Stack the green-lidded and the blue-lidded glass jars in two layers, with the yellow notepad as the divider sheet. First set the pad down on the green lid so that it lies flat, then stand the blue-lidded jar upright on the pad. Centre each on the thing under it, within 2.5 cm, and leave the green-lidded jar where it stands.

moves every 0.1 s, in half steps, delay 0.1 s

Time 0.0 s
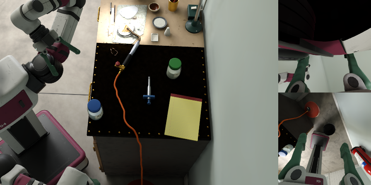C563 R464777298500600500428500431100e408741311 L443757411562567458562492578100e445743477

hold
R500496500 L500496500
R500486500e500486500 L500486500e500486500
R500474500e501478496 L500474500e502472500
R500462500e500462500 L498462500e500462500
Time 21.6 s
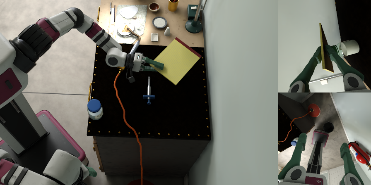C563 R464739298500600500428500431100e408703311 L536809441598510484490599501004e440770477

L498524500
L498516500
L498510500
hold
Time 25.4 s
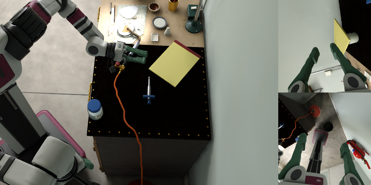C563 R464717298500600500428500431100e407680312 L517791444598511484489599502034e426748481

R500454500e500454502 L498454500e500456502
R500454500e500456500 L500456500e500456500
R500460500e500462498 L500460500e500460498
R502468498e503476492 L500468500e499466496
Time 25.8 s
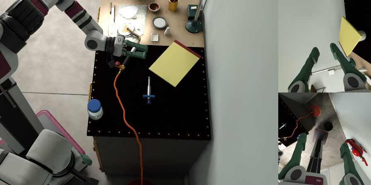C563 R463707298500600500428500431100e407669312 L516781444598511484489599502034e425738481

R502480498e503488492 L500480500e499478496
hold
hold
hold
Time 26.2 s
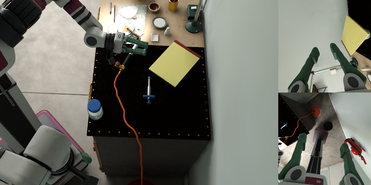C563 R464702298500600500427500431100e408666311 L516777444598511484489599502034e425733480

hold
hold
R498498500 L488498500495498507540
L476496498491494517540
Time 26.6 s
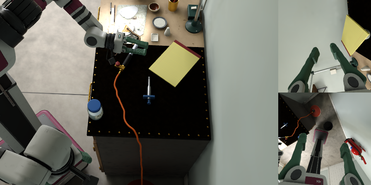C563 R464702298500600500428500431100e408666311 L516777444598511484489599502034e425733480

L466496498488490524540
L460496499485488528540
L456496498483488529540
L458498499483488529540
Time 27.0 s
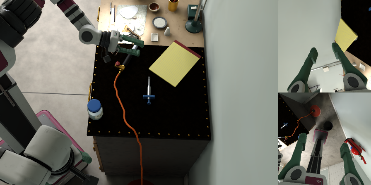C563 R464702298500600500428500431100e408666311 L510776444596527489472596491049e419729483

L458500497483488529540
L458502495483488529534
L457506490483486529500
L456512484483486529500
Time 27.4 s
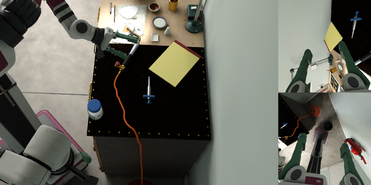C563 R464702298500600500428500431100e408666311 L500776443588547492453584475084e412725485

L455518478485488530500
L454522472485488530500
L456528464483488529500
L454534459482488531500
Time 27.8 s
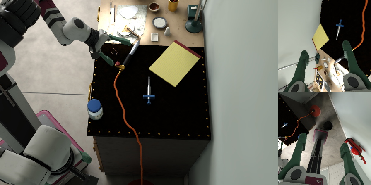C563 R464702298500600500428500431100e408666311 L490780438576565493438568460100e403731480

L453542453484488532500
L453548447484488532500
L452552439482488531500
L453554435482488531500
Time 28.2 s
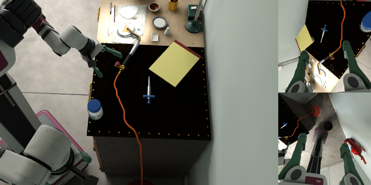C563 R464702298500600500428500431100e408666311 L479789428559580490430546446100e396745466

L451558432484488532500
L451560432484488532500
L453560433482488531500
L454554437483490529500
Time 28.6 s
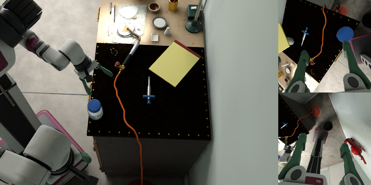C563 R464702298500600500428500431100e408666311 L468802413541590484427521435100e390756446

L464542451488492524500
L477526468491494517500
L488512486
L496504497
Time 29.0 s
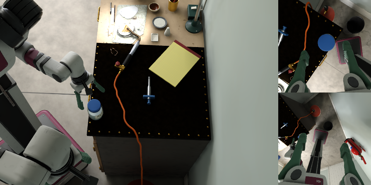C563 R464702298500600500428500431100e408666311 L460811402526594477430501429100e389760436

hold
hold
hold
hold
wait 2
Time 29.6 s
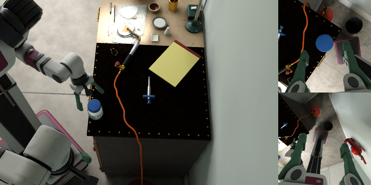C563 R464702298500600500428500431100e408666311 L460812401525594476430500429100e389760435

hold
L503518496
L505536493
L508548489
L510556488
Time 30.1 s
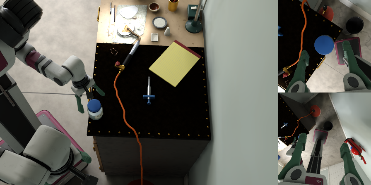C563 R464702298500600500428500431100e408666311 L461817400525594476430500429100e390760435

L513554486
L512546488
L510534492
L505522495
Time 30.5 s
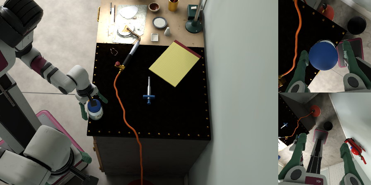C563 R464702298500600500428500431100e408666311 L464829397525594476430500429100e395762434

L502510498
hold
hold
L498498500500500500460
L498500500500500500460
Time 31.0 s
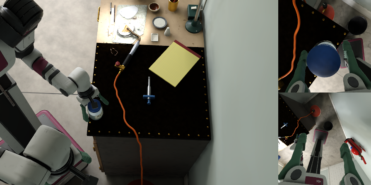C563 R464702298500600500428500431100e408666311 L464831397525594476430501429100e396763433

L500500500500500500460
hold
hold
L500500500500500500460
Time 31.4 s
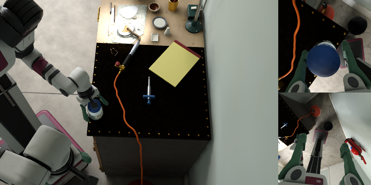C563 R464702298500600500428500431100e408666311 L464831397525594476430500429092e396763433

L500500500500500500460
L500500500500500500460
L500500500500500500460
L500500500500500500490
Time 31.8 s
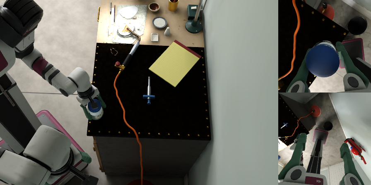C563 R464702298500600500428500431100e408666311 L464831397525594476430501429065e396763433

L500500500500500500490
L500500500500500500490
L500494500
L500470500
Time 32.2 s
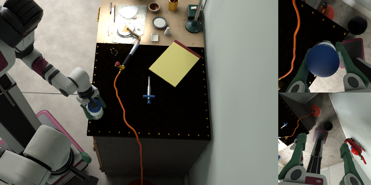C563 R464702298500600500428500431100e408666311 L464831397525594476430501429065e396763433

L504442501
L525426508500492500500
L552422515500484500500
L579438522500478500500
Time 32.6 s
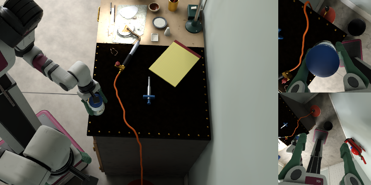C563 R463702298500600500428500431100e408666311 L468818398526594477433501426065e397763435

L597456527500474500500
L603466528500472500500
L602468530500472500500
L600466534500472498500
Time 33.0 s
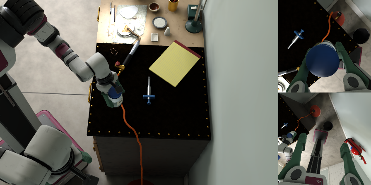C563 R464702298500600500428500431100e408666311 L489808404529594483450500414065e420762447

L595466537500472498500
L592470543500470498500
L591472549500470498500
L590476556500470500500
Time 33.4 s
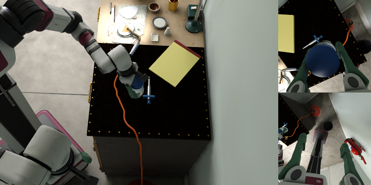C563 R464702298500600500428500431100e408666311 L511802413533594490470500405065e443752456

L586478562500470500500
L581480569500470498500
L576482574500470498500
L574484576500472498500
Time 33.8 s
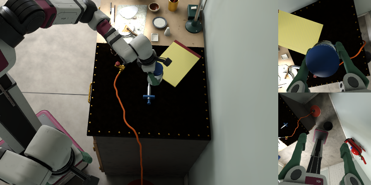C563 R464702298500600500428500431100e408666311 L531798427534594498494500400065e457740460

L571486580502472498500
L569488581502470498500
L566488577502472498500
L551490558502480498500
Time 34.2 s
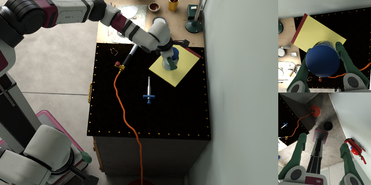C563 R464702298500600500428500431100e408666311 L547795445534594505516500401064e467734457

L530494538502486500500
L513496519
hold
hold
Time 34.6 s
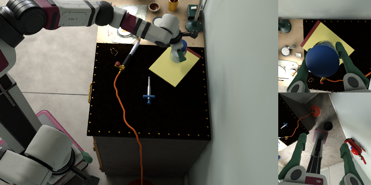C563 R464702298500600500428500431100e408666311 L554794452533594509525500403065e474731450

hold
L498500500500500500500
L498500500
L498506500
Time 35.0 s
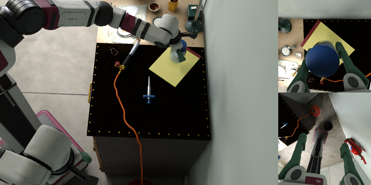C563 R464702298500600500428500431100e408666311 L553794452533594509525500403065e474732450

L498518500
L498526500
L498530500
L498530500
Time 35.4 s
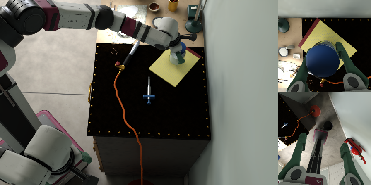C563 R464702298500600500428500431100e408666311 L553799453533594509525500403064e474734447

L498522500
L498514500
L500508500
L498504500
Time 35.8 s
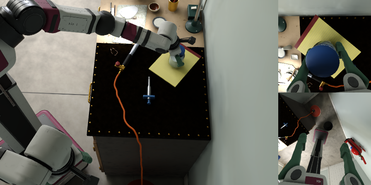C563 R464702298500600500428500431100e408666311 L553804453533594509525501403064e475736443

hold
hold
hold
L500506500500500500526
hold
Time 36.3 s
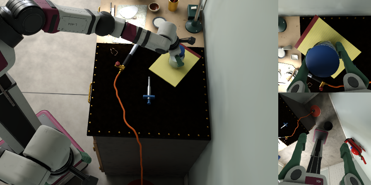C563 R464702298500600500428500431100e408666311 L553804453533594509525501403064e475736442

hold
hold
hold
hold
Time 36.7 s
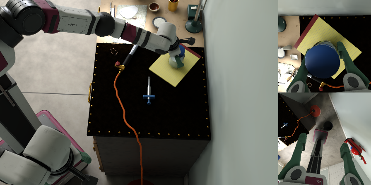C563 R464702298500600500428500431100e408666311 L553805453533594509525501403074e475736442

hold
hold
L496488499500500500510
L492474499
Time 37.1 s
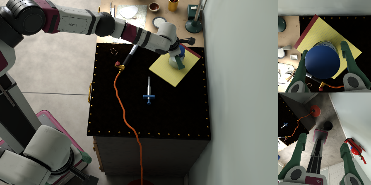C563 R464702298500600500428500431100e408666311 L553804452533594509525501403091e475736442

L484458497
L478444496
L474432495
L471420493
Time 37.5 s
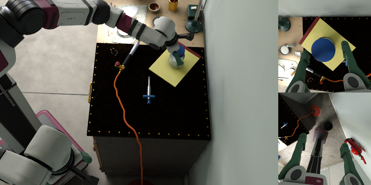C563 R464702298500600500428500431100e408666311 L550794452534594510525501403098e471733453

L473426491498500502500
L481446495
L489470496
L496488497
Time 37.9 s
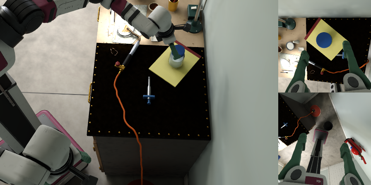C563 R463702298500600500428500431100e408666311 L544780450534594509525501403100e468719466

hold
hold
hold
hold
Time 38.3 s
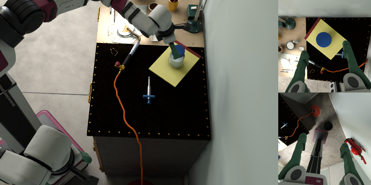C563 R464702298500600500428500431100e408666311 L544779450533594509525500403100e468717466

hold
hold
hold
hold
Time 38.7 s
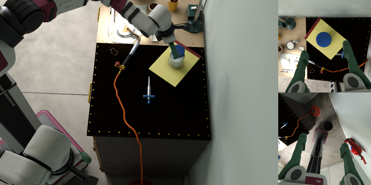C563 R464702298500600500428500431100e408666311 L544779450533594509525500403100e468717466

hold
hold
hold
hold
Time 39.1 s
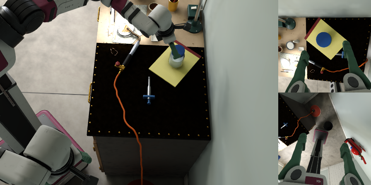C563 R464702298500600500428500431100e408666311 L544779450533594509525500403100e468717466

hold
hold
hold
hold
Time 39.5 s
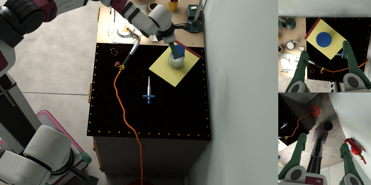C563 R464702298500600500428500431100e408666311 L544779450533594509525500403100e468717466

done
